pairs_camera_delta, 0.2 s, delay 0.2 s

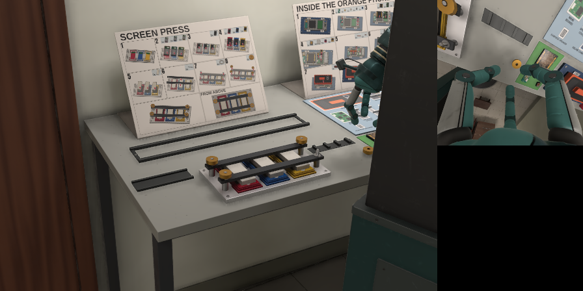R 375 -72 1483, -3 83 56, 93 -18 33, 42, tips 0 -29 153, 26 15 153, -26 15 152. Base. Camera 1596, 1 -89 -46

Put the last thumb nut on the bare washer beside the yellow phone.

position x=+23 y=+49 z=+39 rotation rx=-5.8 ry=-2.5 rz=-3.7 grip=-1 thumb thumb_x=+0 thumb_y=+0 thumb_z=+0 index index_x=+0 index_y=+0 index_z=+0 middle middle_x=+0 middle_y=+0 middle_z=+0 | base forward=+0 left=+0 turn_left=+0.0
